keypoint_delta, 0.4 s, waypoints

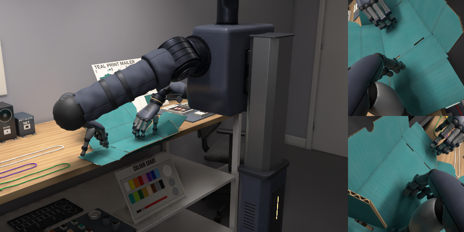R -117 541 1568, -11 99 7, -60 -1 -80, 65, tips 15 4 125, 20 80 125, 4 89 125, -12 90 121, -27 92 108. L -302 522 1356, -7 100 0, -58 -4 -81, 96, tips 15 12 123, 21 -105 124, 5 -107 125, -13 -107 122, -28 -103 103. Base. Camera 1418, 0 28 96, 100 1 0

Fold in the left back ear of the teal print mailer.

R496517498514498514498503493t500501500i501526498m500500500r500500500l500500500 L497502501500501500500501500t500500500i500500500r500499500l500499499 B500500501
